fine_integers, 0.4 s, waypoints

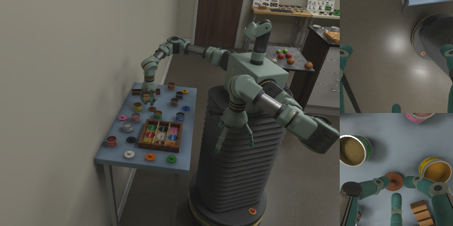R 503 -291 70, 0 2 -100, 42 -91 -2, 25, tips 0 -21 147, 18 10 146, -18 10 146. L 329 353 265, 0 0 -100, 0 -100 0, 142, tips 0 82 147, 71 -41 147, -71 -41 147. Base. Camera 795 1010 908, -26 -78 -57, -96 29 4
50264,-29056,7045,-30487,-6797,-86,2501,0,-2072,14665,1755,1022,14626,-1762,1045,14633,32908,35278,26512,31409,7,-29,14210,0,8199,14657,7109,-4105,14653,-7108,-4104,14653,0,0,0

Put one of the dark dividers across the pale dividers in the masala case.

48399,-46711,6443,-31336,1355,109,2523,0,-2093,14674,1687,1003,14622,-1777,1074,14658,32904,35228,26525,31419,5,-16,14210,0,8202,14656,7109,-4105,14653,-7109,-4104,14653,0,0,0
